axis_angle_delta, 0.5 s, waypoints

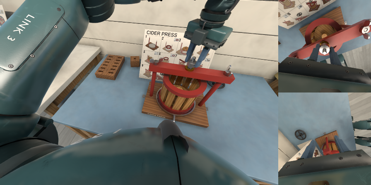R 441 -357 1036, 0 1 -100, -98 19 0, 64. L 478 -95 998, 1 -1 -100, -62 -78 0, 33. Base. Head 14 51. Camera 104 19 1220, 61 16 -77, 25 -97 0

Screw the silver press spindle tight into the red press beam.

right position: 0.0 0.0 0.0
left position: 0.0 0.1 -0.1; rotation: 0.01 0.00 -1.00 65.5; gripper: 0.0
base: 0.0 0.0 0.0
head: -0.1 0.0
